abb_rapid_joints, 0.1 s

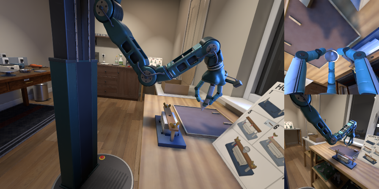R joints 1 35 96 22 -98 164, 565 49 129, -10 9 -99, -89 -46 5, 35, tips 0 -27 152, 22 13 152, -22 13 151. Torso joints 645. Base. Camera 463 -604 309, -28 92 -29, 94 32 9
MoveAbsJ [0.6,34.7,95.7,21.9,-97.9,163.9], vmax, fine, tool0;
g_MoveTo 34.9;
Set_thumb [0.0,-26.5,152.0];
Set_index [21.7,12.5,151.7];
Set_middle [-22.3,12.9,151.5];
Set_torso [644.5];
Set_base [0.0,0.0,0.0];

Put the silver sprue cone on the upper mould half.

MoveAbsJ [4.6,26.9,113.3,24.2,-105.2,163.7], vmax, fine, tool0;
g_MoveTo 20.2;
Set_thumb [0.0,-17.4,148.9];
Set_index [10.6,6.6,146.9];
Set_middle [-11.0,6.9,146.8];
Set_base [0.1,0.0,0.0];
